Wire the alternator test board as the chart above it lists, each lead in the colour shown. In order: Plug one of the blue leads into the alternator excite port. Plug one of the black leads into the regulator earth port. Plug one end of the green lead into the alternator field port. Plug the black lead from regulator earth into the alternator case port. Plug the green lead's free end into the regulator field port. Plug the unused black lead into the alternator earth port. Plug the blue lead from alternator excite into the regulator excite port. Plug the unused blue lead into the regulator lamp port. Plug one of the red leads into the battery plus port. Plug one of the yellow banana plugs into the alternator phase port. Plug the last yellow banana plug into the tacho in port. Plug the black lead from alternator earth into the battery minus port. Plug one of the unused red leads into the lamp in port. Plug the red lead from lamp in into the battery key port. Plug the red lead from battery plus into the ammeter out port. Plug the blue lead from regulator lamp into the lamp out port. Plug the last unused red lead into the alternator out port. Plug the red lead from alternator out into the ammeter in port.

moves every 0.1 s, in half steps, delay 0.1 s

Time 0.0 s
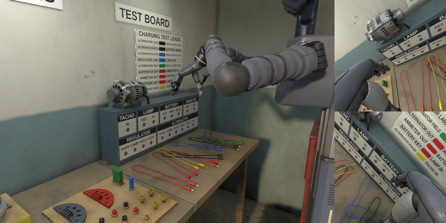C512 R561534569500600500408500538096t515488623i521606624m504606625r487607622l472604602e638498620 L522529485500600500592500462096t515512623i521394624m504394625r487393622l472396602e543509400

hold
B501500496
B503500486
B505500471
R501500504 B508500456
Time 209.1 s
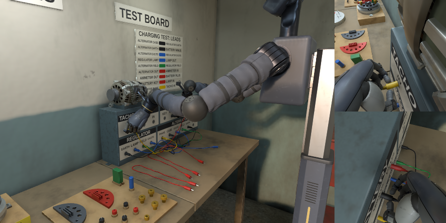C512 R512578586432572487549558565008t516531605i518565608m507544566r490542558l478541553e610545585 L456579512470582549556474578010t515470605i517433608m507456566r490459558l478460553e525537438

R524468488503486498500m500500506r500499504l500500503 L524482471498514501500i500501500m500500506l501500503
R528466481505476497500i500499500r500500504l500500503 L528484463497522500500m500500504r500500504l500500503
R533468470505464494500r500500502e521494530 L534490457496532501500l500500502
R536478460507452493500m500500501r500500502l501500502 L538496454494542499500r500500502
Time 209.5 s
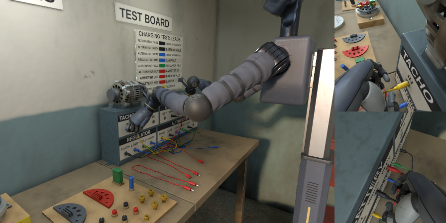C512 R518572582436574480541555573008t517530606i518564607m507543573r490541563l478539557e613545590 L461576505476583551566475571013t517473606i517433608m507457573r490459564l478460557e527533425

R535486452510444493500r500500502 L542498451493550500500m500500501l501500501
R530498445511440495500l501500501 L543504450494554502500l501500501e524434412
R526508443512438496500r500499501 L543508450494556502500r500501501
R523516442512436496500 L543512453492556503500l500501501
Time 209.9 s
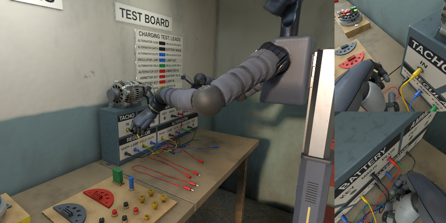C512 R525570571451579462509547588008t517530606i518564607m507543574r490541566l479539559e618545594 L471577495495585552587479544013t517473606i517433608m507457574r490459565l479460559e533520407

R520520442512436496500e516496516 L541516454492556503500
R518524446512438499500e513494515 L541518454493556505500
R514526446511438502500 L542520456493556505500
R513530445512436504500 L544522457495556506500
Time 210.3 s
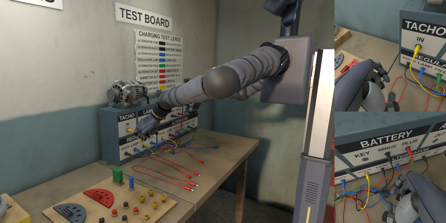C512 R530575558473584452468539586008t517530606i518564607m507543574r490540566l479539559e621545597 L481581485513588545598483505013t517473606i517433608m507457574r490460566l478461560e538506397

R512532448513438505500 L542524459496556505500
R511532449511440505500 L539524461496554505500
R510530452509444506500 L535524463497550507500
R507530458507448507500e501496504 L533524467497546507500
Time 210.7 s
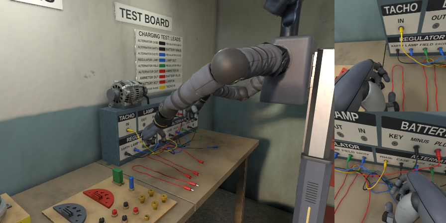C512 R534582546493587452431531566008t517530606i518564607m507543574r490540566l479539559e622545597 L490586475525590535593487467013t517473606i517433608m507457574r490460566l478461560e541498393

R507530461507452507500e498494504 L533524470497542507500
R506526464507456507500 L529522472497542507500
R507528461506456508500 L529524472499542506500
R507530461504454509500 L531524471499544506500
